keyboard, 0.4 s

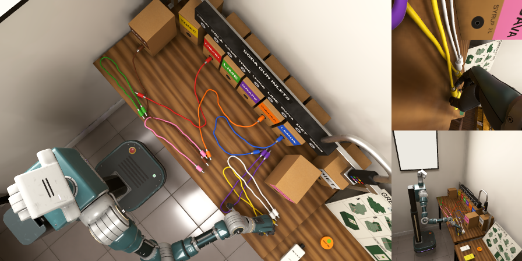R 321 1326 -330, 37 68 -64, 87 -1 49, 16, tips 14 25 124, 15 68 125, 6 44 74, -9 41 66, -21 39 60. Base. Camera 1338, 1 100 9, 100 -1 0

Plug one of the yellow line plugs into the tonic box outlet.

> r1 s1 thumb 1 1 0
